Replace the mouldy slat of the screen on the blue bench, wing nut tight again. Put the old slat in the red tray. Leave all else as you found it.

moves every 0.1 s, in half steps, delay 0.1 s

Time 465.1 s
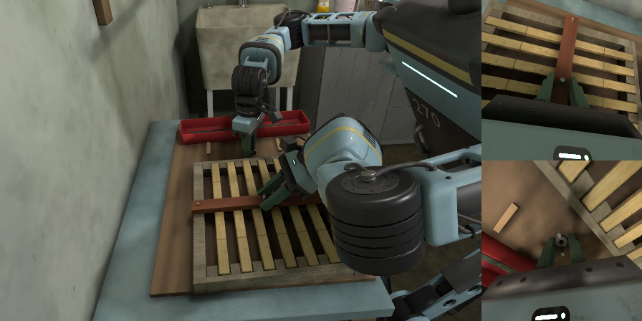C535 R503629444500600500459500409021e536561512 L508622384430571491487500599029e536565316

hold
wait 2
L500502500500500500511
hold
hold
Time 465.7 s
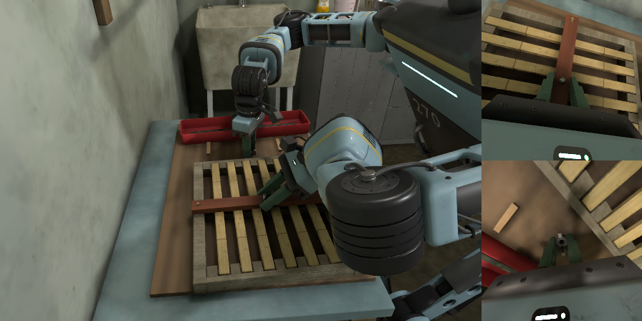C535 R503629444500600500459500409020e536561512 L508622384430571491487500599038e536565316

L500498500
L500490500
L500474498
L500462496500504500500e497468488
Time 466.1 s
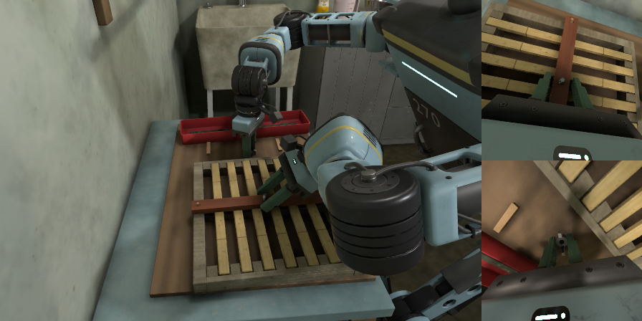C535 R503629444500600500459500409020e536561512 L508621384430571491487500599040e536565316

L499454490500510500500
L499460490500512500500e508486467
L500480494e512530475
Le515564485
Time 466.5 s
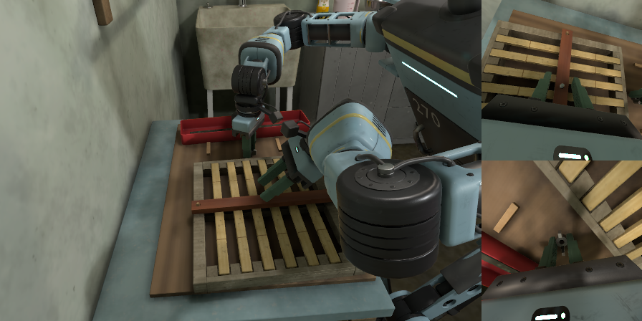C535 R503629444500600500459500409020e536561513 L508612383429570495493500600040e537560311

L498502500e515568491
Le518566495
Le522568498
Le524568500
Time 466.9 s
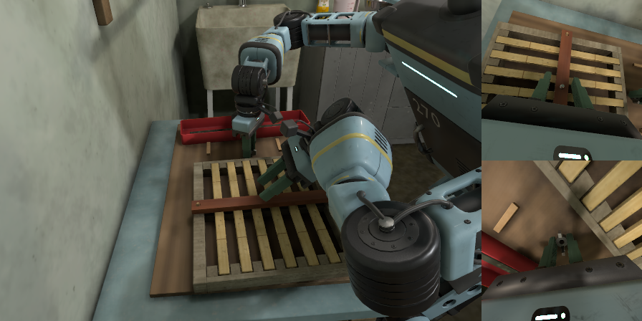C535 R503629444500600500459500409020e536561512 L508612383430571495494500600040e540573309

L500500498e524564504
Le526562506
L498498500502500502490e529558508
L497498490502510502500e521522479
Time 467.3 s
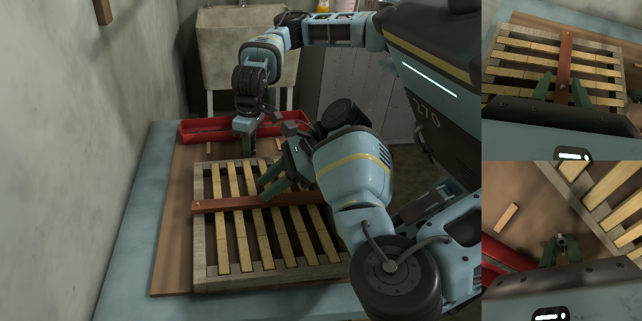C535 R503629444500600500459500409020e536561512 L508612382429571495494500600040e546588310

L498498478500526502500e512478439
L498496472500534502500e518464419
L498498472502536502500e530470418
R500484500 L498500472502536502500e537474419
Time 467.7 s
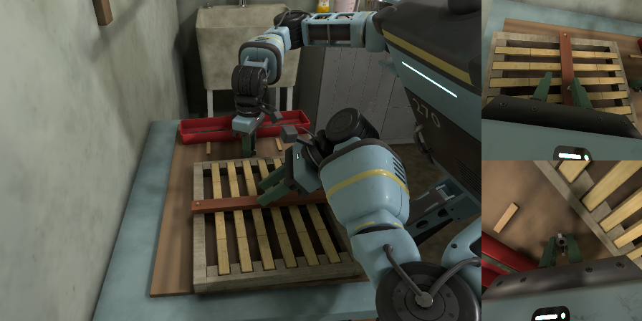C535 R503629444500600500459500409020e536561512 L508612377429570512516499599030e552586295

R500460500 L500500470500536502500
R500434498500502500500 L500498470500536502500
R501418492500504500500 L500498472502534502500
R504424476502508500500 L500500472502534502500
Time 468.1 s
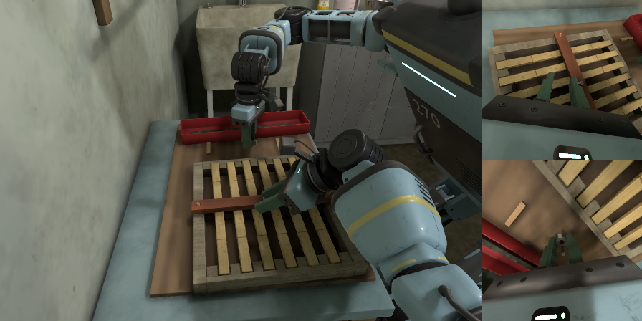C535 R503618443500600500458500409020e536558513 L508612371433569529539499592030e559581283

R507440455502514500500 L502500470502536502500
R509462433500522500500 L502500468500536500500e544458447
R510480417500528500500 L502500470500536500500e537454457
R512492407500530500500 L502498472502536502500e536458463
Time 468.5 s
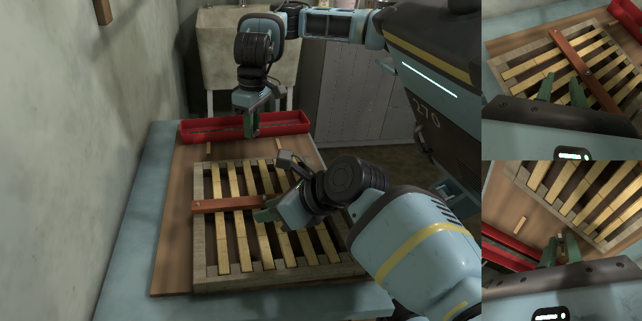C535 R505607432500600500446500416020e531553507 L508611364443568546562499578030e570574270

R513496401500532500500 L502500470502536502500
R513496399500534500500e462494410 L504500470500536502500
R513496399498534500500e468492408 L504500470500536502500
R513496401498534502500 L504500468502536502500
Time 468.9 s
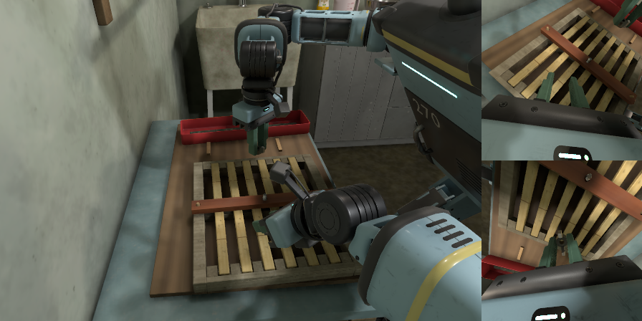C535 R508606410500600501427501432020e522552488 L509611358457567561581499559030e577566263

R515498401500534502500 L504498468502536502500
R512502411500528500500 L504498470500536502500
R509508429498524500500 L506500470500536502500
R505512458498516502500 L506502472502536502500
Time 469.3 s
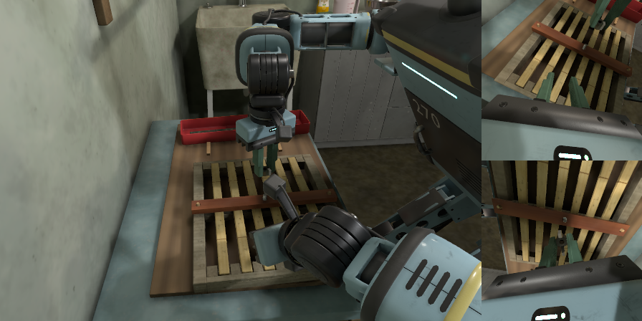C535 R511606389501600500413501451020e517552468 L509611350473566570593500536030e580563261

R503516484 L504504474502532502500
R500512498500500500500 L503512482502524502500
L503520488500514500500
R500500500 L502520494500508500500
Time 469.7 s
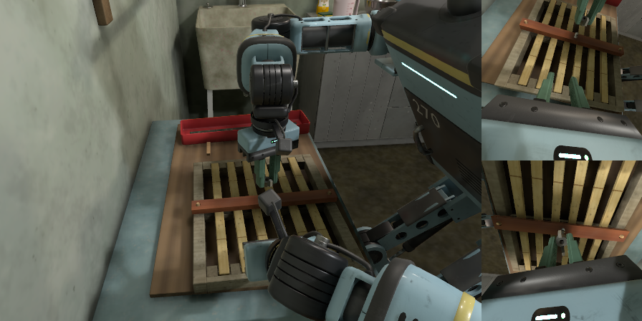C535 R512608386500600500411500455020e517554463 L510614345488565575599501515030e580567262

L500516498
L500510500
L500506500
hold
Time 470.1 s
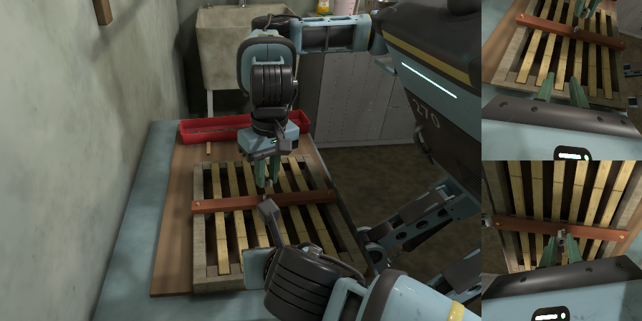C535 R512608386500600500411500455020e517554462 L510616344489565576599501513030e580568262

hold
hold
R500506500 L500506500
R498514500 L500516500500500498500
R498524498 L500524500500498498500
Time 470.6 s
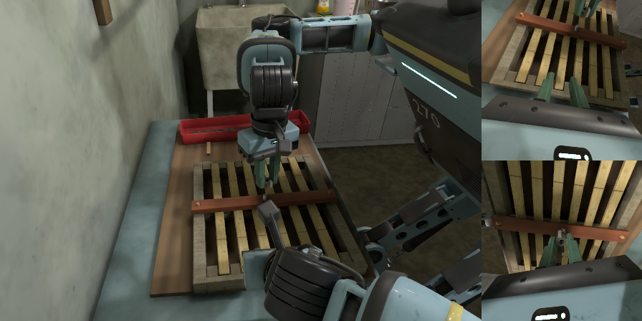C535 R512609386500600500411500455020e517554462 L510617344489565576599501513030e580568262

R498528498 L500526500
R498524498 L500522498
R498518498 L500516498
R500516500 L500512500
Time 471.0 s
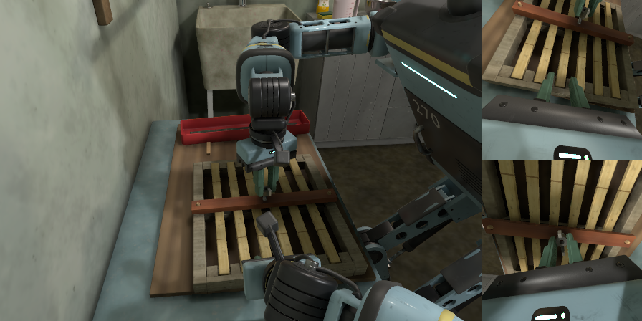C535 R511615385500600500411500455020e517557462 L510622344489565576599500514030e579570263

R500514500 L500512500
R498510500
R500506500500502500500 L502512500498500498500
R500504500500516500500
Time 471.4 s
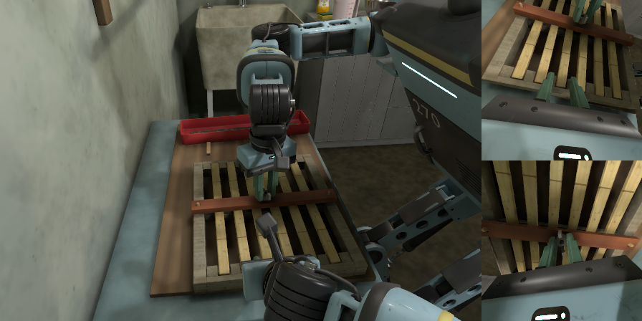C535 R511617385500600500411500455020e517559462 L510622344489564576599500514030e579571263

R500504500500532500500
R500504500500554500500
R500504500500574500500 L502512498
R500504500500582500500
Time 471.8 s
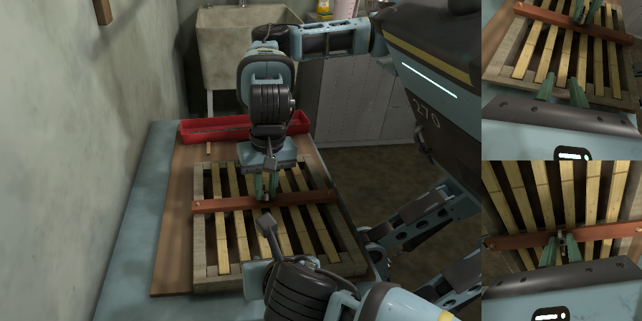C535 R511617385500600500401500485020e517559462 L510622344489564576599500514030e579571263

R500504500500584500500e500498500
R500504500500584500500
R500504500500580500500
R500504500500564500500
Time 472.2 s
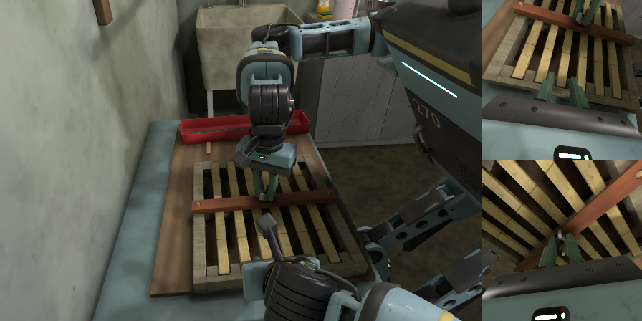C535 R511617385500600500411500546020e517560462 L510622344489564576599500514030e579571263

R500504500502544500500
R500504500502524500500
hold
hold
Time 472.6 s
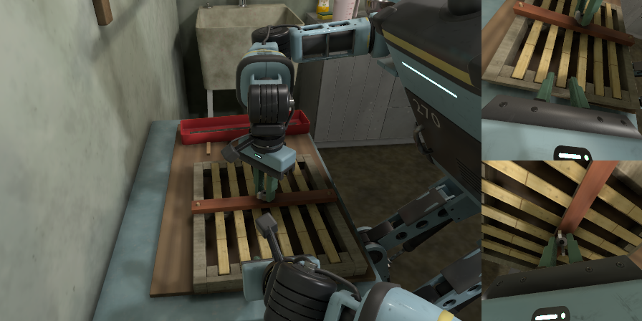C535 R511617385500600500427500568020e518561462 L510622344489564576599500514030e579571263

R500504500500500502529
hold
hold
hold
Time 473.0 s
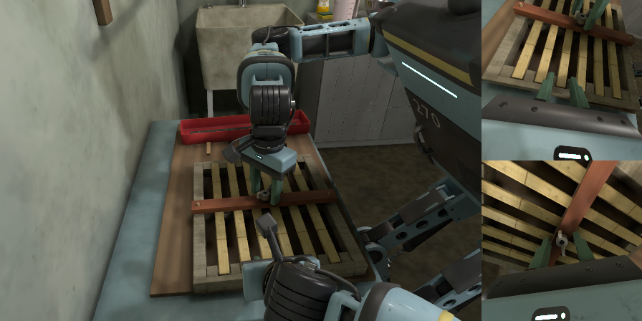C535 R511618385499600500427500569049e518561462 L510622344489564576599500514030e579571263

R498498498
R484488495
R467480490500498498500
R455486493500488498500
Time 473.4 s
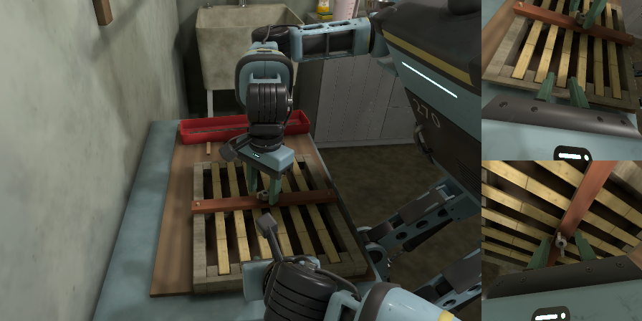C535 R509616385500600500427500568049e517560462 L510622344489564576599500514030e579571263

R452496499500478500500
R457500515500476500500
R470500530500476500500
R491500543500474500500
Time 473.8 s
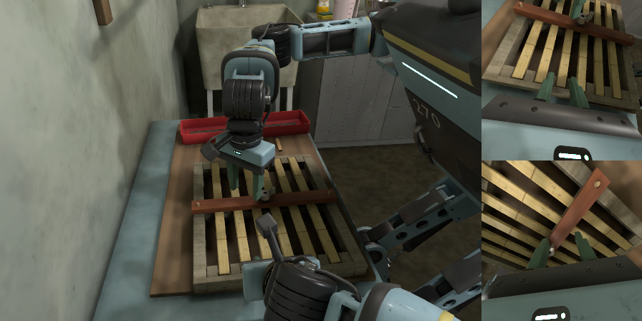C535 R500615386500600500417500556049e517559460 L510622344489564576599500514030e579571263

R513502545500474500500
R531502536500474500500
R541502517500474500500
R542502493500474500500
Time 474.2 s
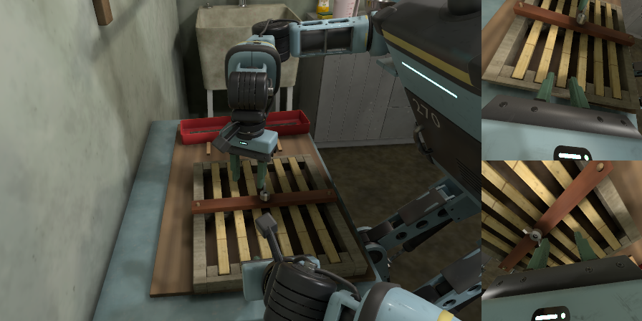C535 R503615394500600499408500539049e518559470 L510622344489564576599500514030e579571263

R536502471502474500500
R521502450502474498500
R502500440500476498500
R482500441500476500500
